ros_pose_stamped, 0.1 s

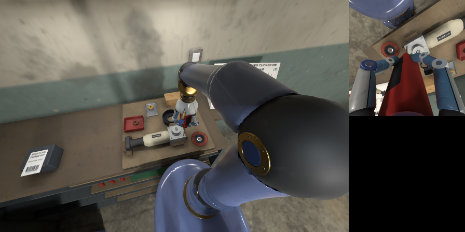R 344 -5 209, 0 0 -100, 87 49 0, 38, tips 0 -28 145, 25 5 145, -18 21 145. Base. Head -14 52. Camera 12 133 697, 60 -15 -78, -25 -97 0
pose: {position: {x: 0.3445, y: -0.0047, z: 0.2094}, orientation: {x: 0.506, y: 0.863, z: -0.002, w: 0.001}}
gripper: {position: 0.0377}
thumb: {thumb_x: 0.0000, thumb_y: -0.0277, thumb_z: 0.1447}
index: {index_x: 0.0251, index_y: 0.0051, index_z: 0.1448}
middle: {middle_x: -0.0178, middle_y: 0.0205, middle_z: 0.1445}
base: {forward: 0.0000, left: 0.0000, turn_left: 0.000}
head: {pan: -0.250, tilt: 0.901}

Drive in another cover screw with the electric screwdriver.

pose: {position: {x: 0.3443, y: -0.0051, z: 0.2001}, orientation: {x: 0.506, y: 0.862, z: -0.003, w: -0.001}}
gripper: {position: 0.0232}
thumb: {thumb_x: 0.0000, thumb_y: 0.0001, thumb_z: 0.1305}
index: {index_x: -0.0145, index_y: -0.0081, index_z: 0.1188}
middle: {middle_x: 0.0127, middle_y: -0.0070, middle_z: 0.1195}
base: {forward: 0.0001, left: -0.0001, turn_left: 0.000}
head: {pan: -0.252, tilt: 0.900}
